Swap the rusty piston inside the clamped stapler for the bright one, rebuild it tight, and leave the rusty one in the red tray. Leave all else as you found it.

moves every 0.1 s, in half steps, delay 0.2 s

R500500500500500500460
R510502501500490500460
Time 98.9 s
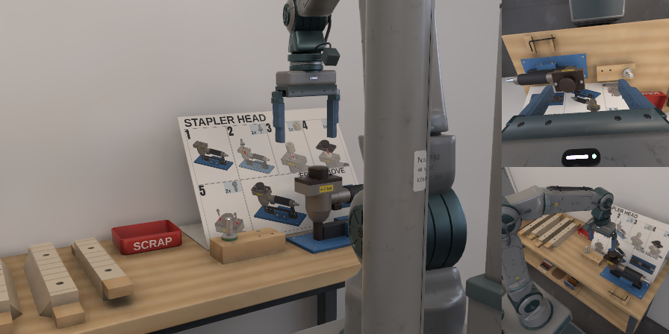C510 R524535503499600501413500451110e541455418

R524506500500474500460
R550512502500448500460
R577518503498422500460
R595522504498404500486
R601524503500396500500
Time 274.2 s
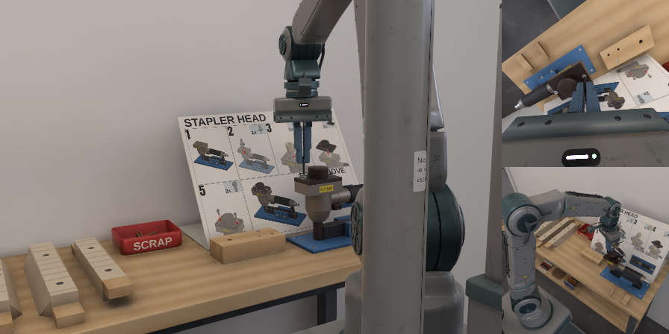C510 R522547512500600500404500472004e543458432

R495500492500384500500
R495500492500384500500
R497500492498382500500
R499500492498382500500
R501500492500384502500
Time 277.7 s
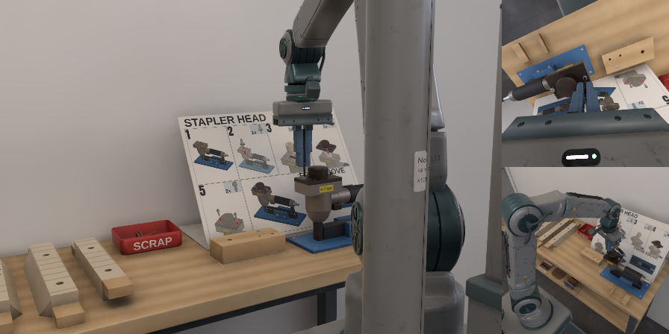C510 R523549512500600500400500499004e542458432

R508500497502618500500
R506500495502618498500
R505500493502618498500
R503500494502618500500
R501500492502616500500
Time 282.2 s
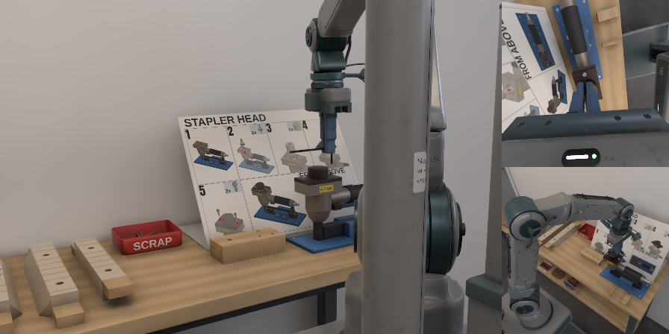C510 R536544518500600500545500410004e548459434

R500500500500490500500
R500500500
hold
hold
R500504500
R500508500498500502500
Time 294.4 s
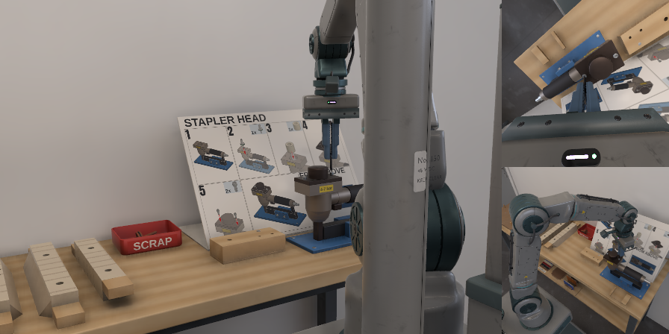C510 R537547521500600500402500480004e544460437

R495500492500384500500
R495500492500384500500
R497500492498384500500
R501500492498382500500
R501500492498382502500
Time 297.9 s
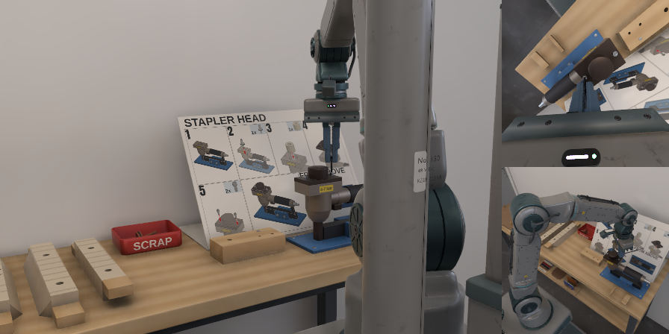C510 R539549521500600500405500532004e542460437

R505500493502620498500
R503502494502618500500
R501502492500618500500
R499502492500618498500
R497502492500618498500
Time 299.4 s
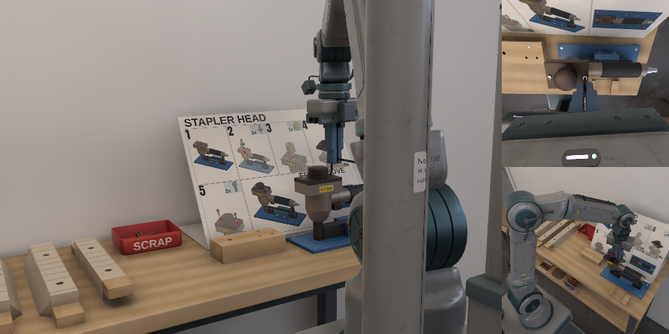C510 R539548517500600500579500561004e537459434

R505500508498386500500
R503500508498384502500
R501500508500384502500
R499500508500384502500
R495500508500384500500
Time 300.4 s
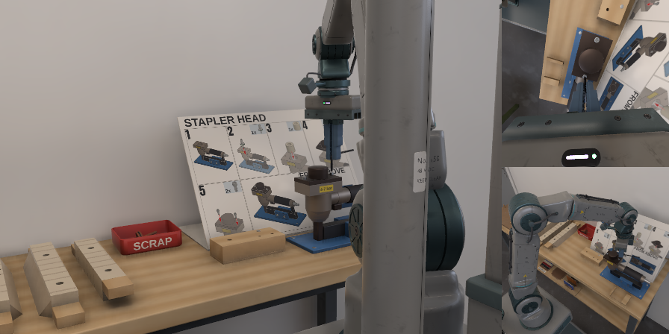C510 R539547521500600500406500533004e541460437

R492498499500384502500
R492498497500382500500
R493500495498382500500
R495500492498384500500
R495500492500384502500
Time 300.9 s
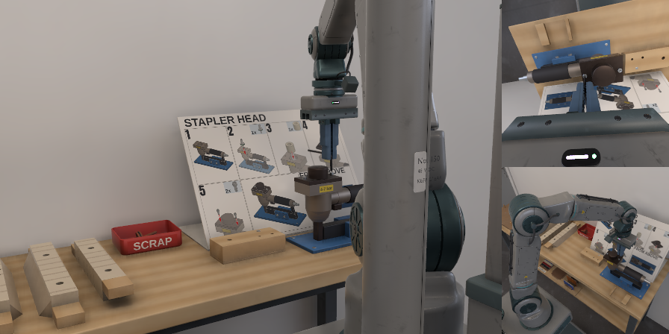C510 R537547520500600500420500440004e543460437

R497500492500382502500
R499500492500382500500
R501500492498384500500e516498497
R503500492498384500500
R505500493498384502500
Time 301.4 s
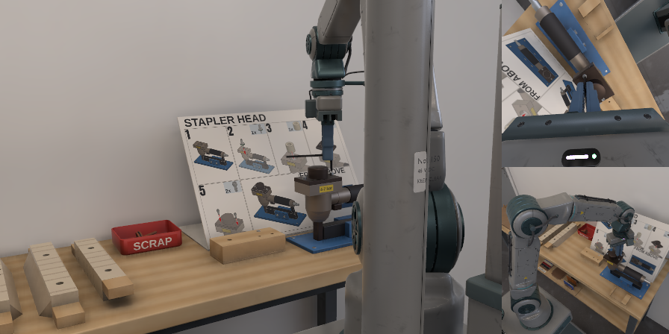C510 R536547518500600500518500402004e546459435

R506500495500382502500
R508500497500390502500
R506502497500432500500
R500502500500476500500
R498502500
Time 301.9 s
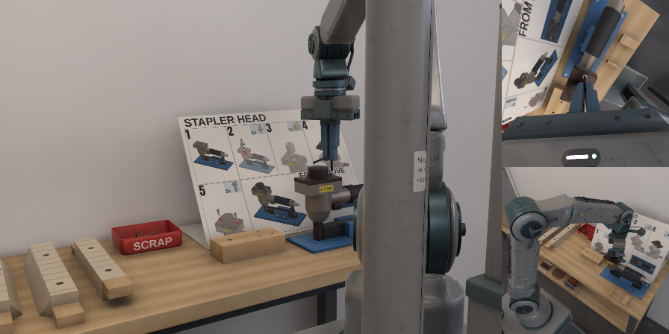C510 R538547517500600500593500464004e549459434

R500502500
R500506500
R500508500
hold
hold
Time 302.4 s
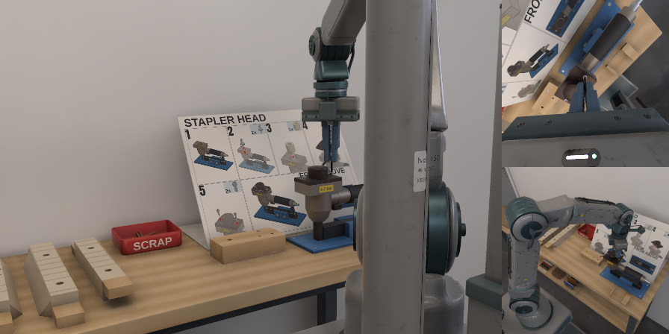C510 R537548517500600500595500468004e549459435

hold
R496500500500550500500
R494500503500598498500
R492500505500616498500
R495500507500618500500
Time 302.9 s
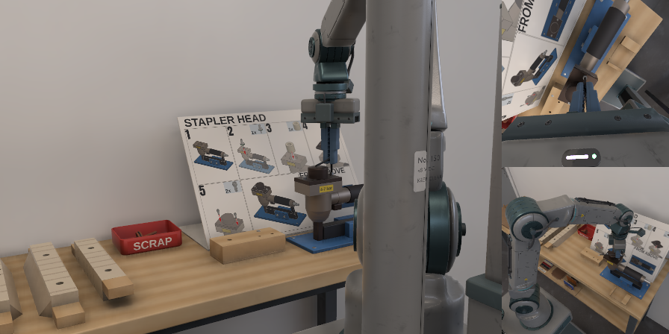C510 R537549517500600500578500437004e548459435

R497500506502620500500
R497500508502620498500
R499500508500618500500
R501500508500618500500
R503500508502618500500
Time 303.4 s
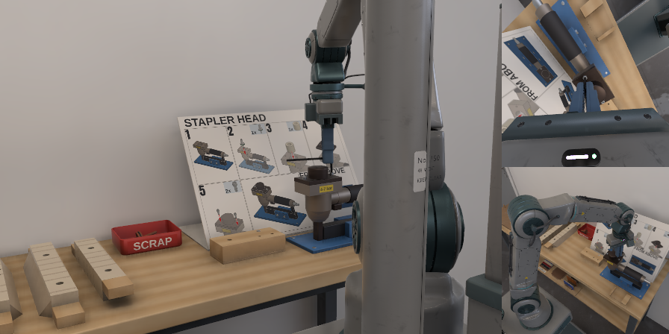C510 R536549519500600500478500403004e545460437

R505500506502618498500
R505500506502620500500
R506500503500620500500
R506500503500618500500
R508500501502618498500
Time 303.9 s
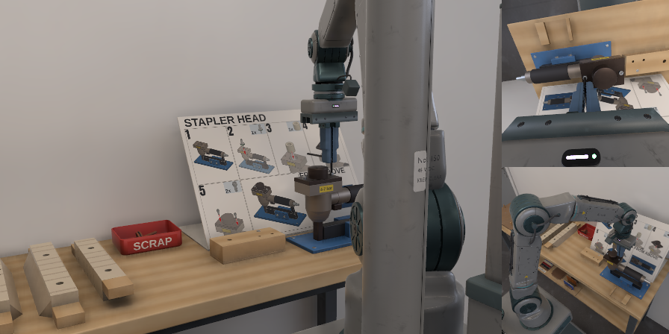C510 R538549521500600500403500477004e543460438

R508500499502618498500
R508500497502620500500
R506500495502620500500
R505500493502618498500
R503500494500618498500
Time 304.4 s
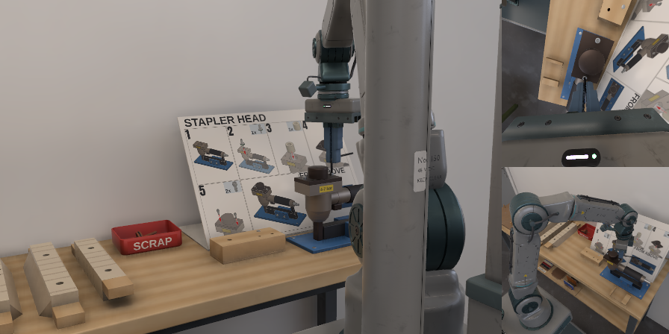C510 R540549520500600500437500578004e540460437

R501500492500618500500
R499500492500618500500
R499500492502614500500
R497500494500586500500
R498500496500556500500
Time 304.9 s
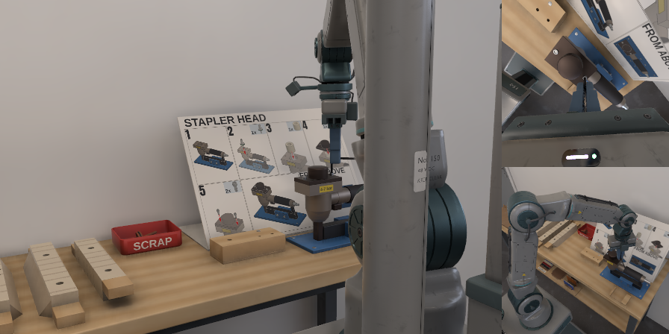C510 R540549518500600500548500588004e538460435

R498500498500542500500
R498500498500540500500
R498500498500540500500
R498500498500536500500
R498500498500522500500
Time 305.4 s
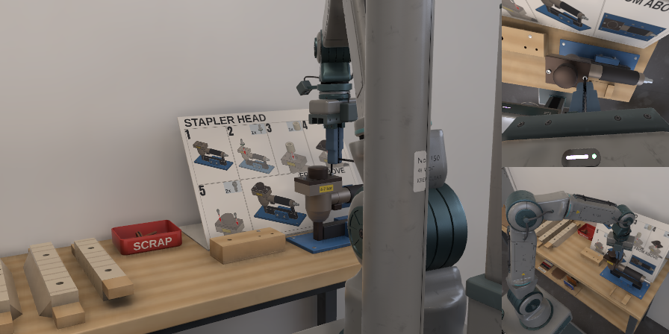C510 R539549517500600500578500562004e536459435

hold
R500500500
hold
R500500500500498500500
R500494500500490500500
R502488502500476500500
R504490504500440500500
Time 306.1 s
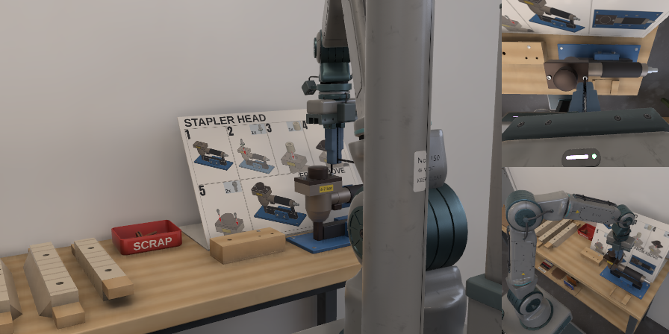C510 R539549517500600500580500559004e536459434

R505496506500404500500
R503500506498386500500
R503500508498384500500
R501500508500384502500
R499500508500384502500
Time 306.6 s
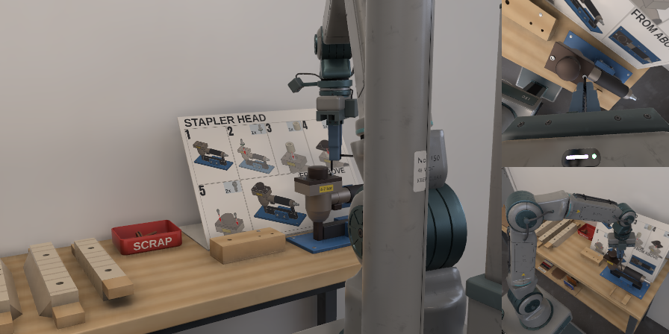C510 R540547518501600500520500598004e538460435

R497500508500382502500
R495500507498382500500e515502507
R492500505500384500500
R492500503500384500500
R492500503500384500500
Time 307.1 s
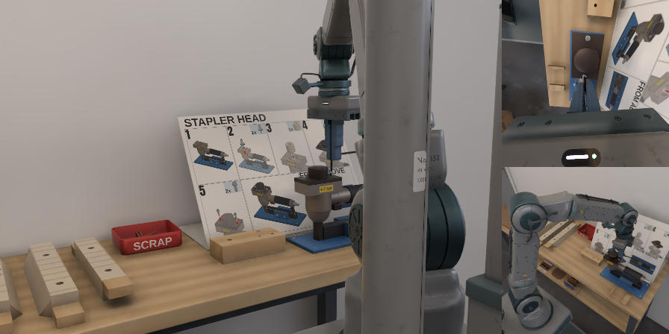C510 R539547520500600500422500562004e541460437

R492500501498382500500
R492500499498382502500
R492500497498384502500
R493500495500384500500
R495500492500384500500
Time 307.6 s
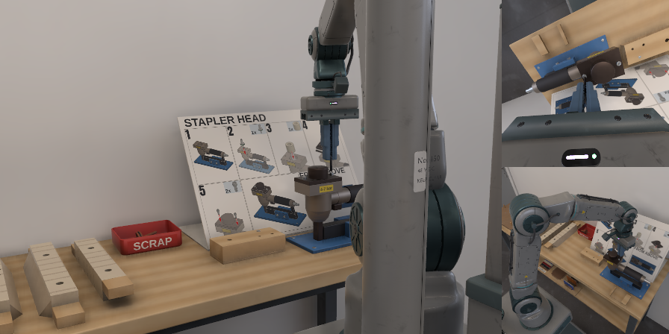C510 R537548520500600500414499449004e543460437

R497500492500382502500
R497500492498382502500
R499500492500384500500
R501500492500384500500
R503498492500382500500
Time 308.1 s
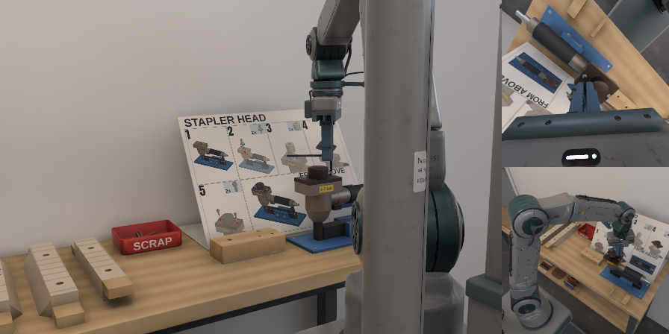C510 R536548519500600500496500400004e545460436

R505500493498382502500
R508500495498384502500
R508500497500392500500
R504500498500432500500
R500502498500476500500
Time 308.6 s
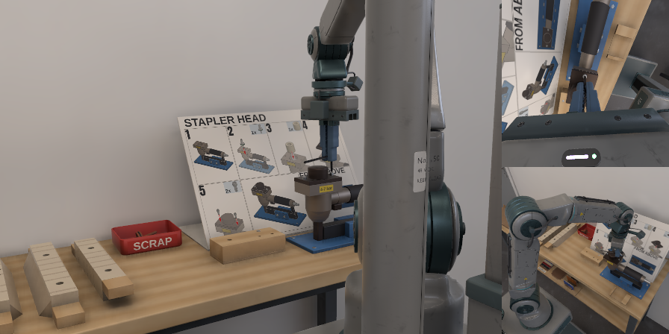C510 R537548517500600500586500450004e548459434

R500502500500496500500
R500502500
R500504500
R500508500
R502506500
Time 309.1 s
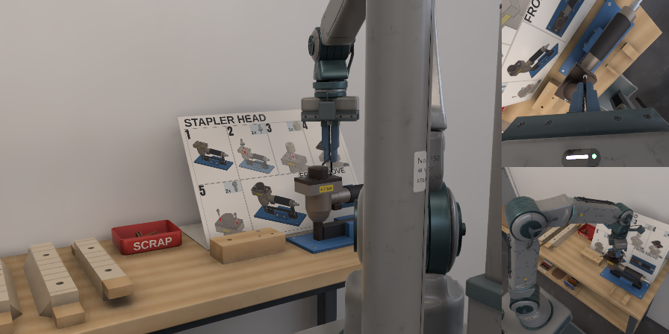C510 R537548517500600500595500469004e548459434

R500504500
hold
hold
R496500500500548500500
R494500503500598500500
R492500505500616500500
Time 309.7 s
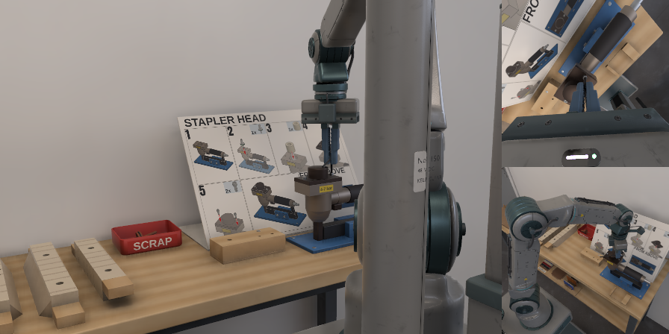C510 R537549517500600500593500464004e548459435

R494500505500616500500
R495500507500618500500
R497500508500618498500
R499500508500616498500
R501500508502616500500
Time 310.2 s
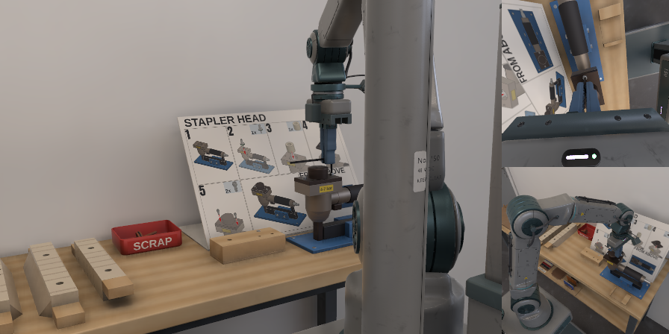C510 R536549519500600500501500400004e545460436

R503500508502618500500
R503500506502618500500
R505500506500618500500
R506500503500618500500
R506500503500618500500
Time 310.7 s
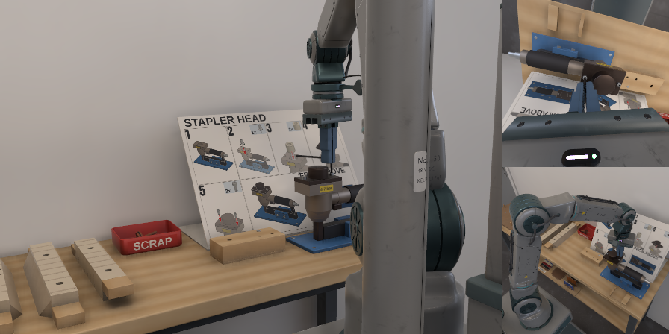C510 R537549520500600500417500444004e542460438

R506500501502616498500
R508500499502616498500
R508500497502618500500
R506500495502618500500
R505500493500618498500
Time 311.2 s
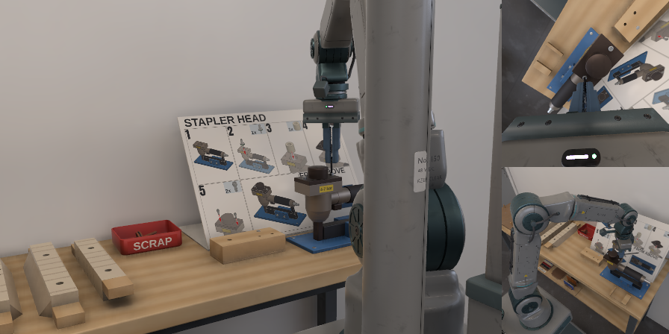C510 R539549520500600500419500558004e540460437

R503500494500618498500e500498496
R501500492500616500500
R501500492502616500500
R499500492500618500500
R497500492500618498500
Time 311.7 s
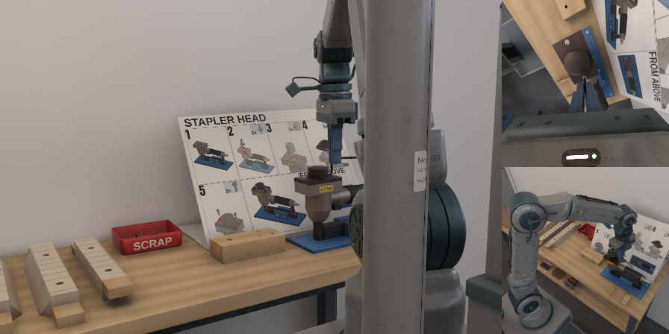C510 R540549519500600500504500600004e539460436

R495502492500616498500
R493502495500616498500
R494502497500610500500
R502500502500474500500
hold
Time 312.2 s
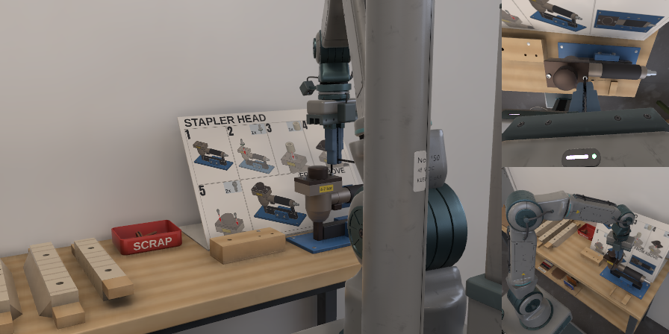C510 R539549517500600499594500534004e536460435

hold
R500500500
hold
R500500500500504500500
R500500500500514502500
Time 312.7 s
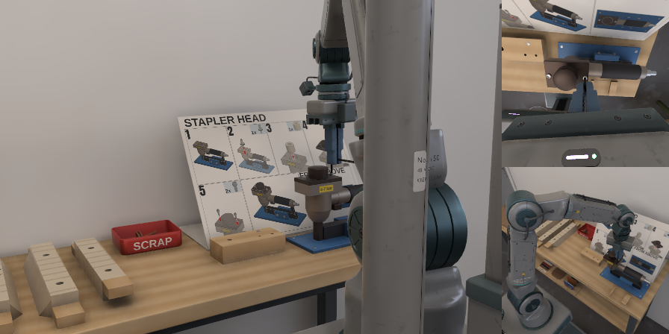C510 R539549517501600500579500561004e536460435

R500498500502522502500
R500496500502518502500
R500492500
R500494500
R502494500500488500500
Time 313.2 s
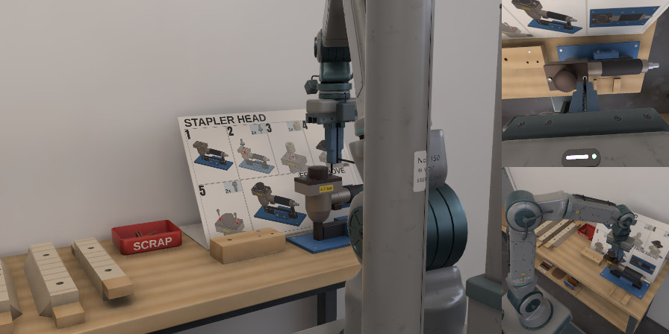C510 R539548517499600501586500551004e537459434

R504496502500446500500
R504498504500406500500
R503500506500388500500
R503500508498384500500
R503500508498384500500
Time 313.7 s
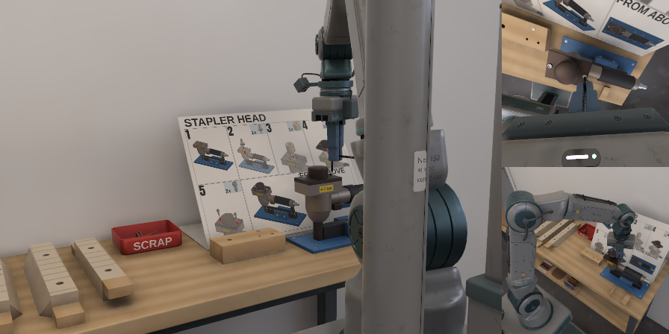C510 R540548518500600501543500590004e538459434

R501502508500384502500
R497500508500384502500
R495498508500384500500
R495500507498384500500
R494500503498384500500
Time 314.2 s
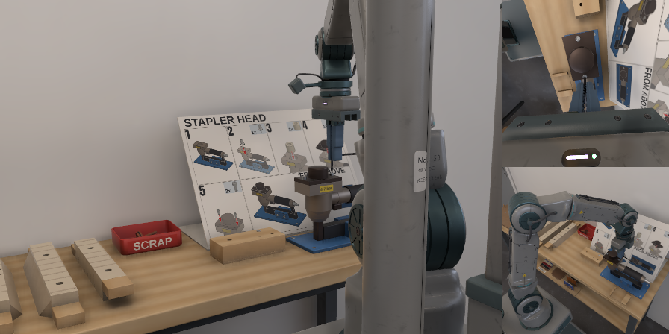C510 R540548520500600500440500580004e540460437

R492500503500384502500
R492500501500384502500
R492500501500384500500
R492500499500384500500
R494500497498384500500
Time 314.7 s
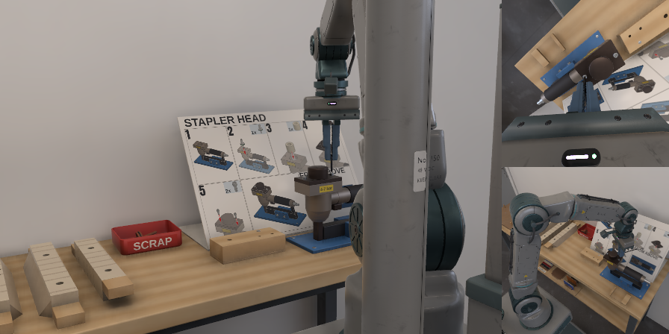C510 R538548521500600500401500484004e542460437

R493500495498384500500
R495500494500384502500
R497500492500384502500
R499498490500384500500
R499500492498384500500
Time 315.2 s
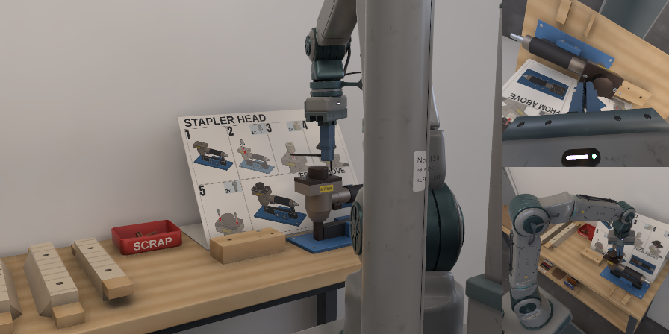C510 R536548519500600500480500402004e544460436

R501500492498384500500
R503500494498384502500
R505500493500384502500
R506500495500396502500
R504500498500438500500
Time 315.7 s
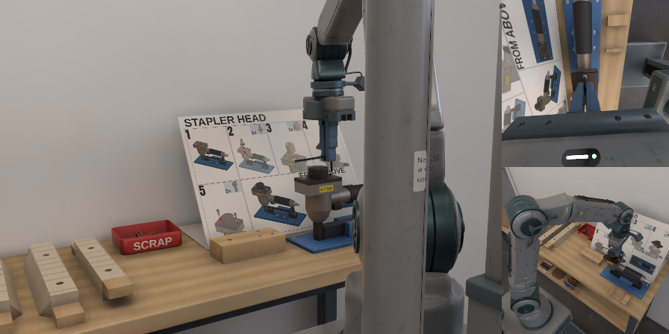C510 R537548517500600500570500429004e546459434

R502502500500478500500
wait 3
R498500500
R498502500
R498506500
R500508500
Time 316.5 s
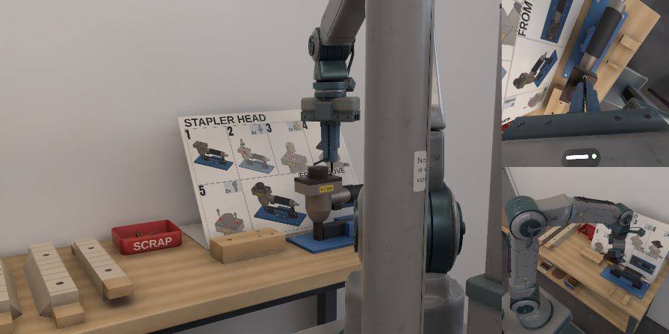C510 R537548517500600501587500451004e547459434

hold
R500504500
hold
hold
R498500500498520500500
R496500500500540500500
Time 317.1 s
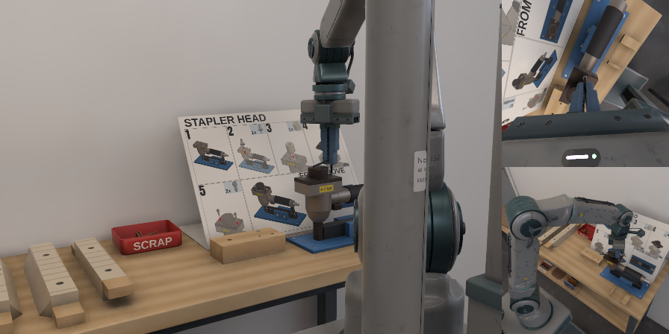C510 R537549517500600501587500451004e547459435

R496500500500548500500
R496500502500548500500
R496500502500550500500
R498500502500548500500
R498500500500530500500
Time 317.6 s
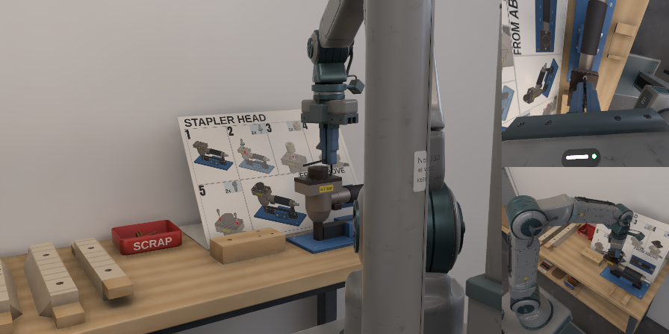C510 R537549517500600500564500423004e546459435

hold
R498500500500504498500
hold
hold
R500500498500486500500
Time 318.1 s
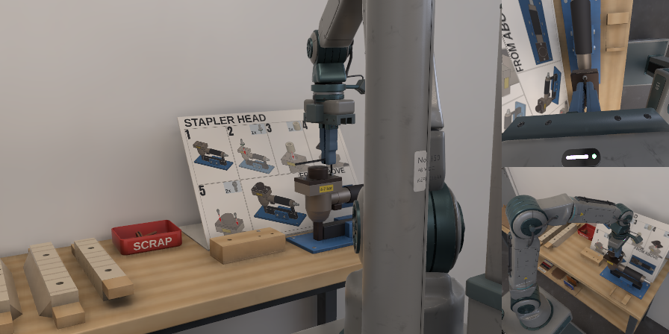C510 R536549518500600500550500413004e546459435

R502500498500474500524
R502500498500480500500
hold
hold
R498500500
